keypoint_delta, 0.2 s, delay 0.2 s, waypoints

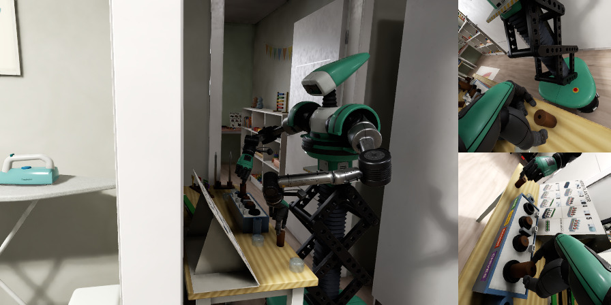R 79 415 1478, -25 97 1, -7 -1 -100, 14, tips 17 26 124, 16 65 126, 7 45 63, -10 43 56, -22 42 51. L 204 481 1107, 1 100 0, -43 0 -90, 30, tips 15 -15 124, 15 -78 125, 7 -44 74, -10 -40 66, -22 -39 60. Base. Camera 549, 0 18 98, 100 -3 0

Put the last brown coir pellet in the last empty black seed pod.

R499541500500500487502500515t502518495i502483495m500500500r500499500l500500500 L501507500501500507494500491t500494500i500508500m500500500r500500500l500500500 B500500500
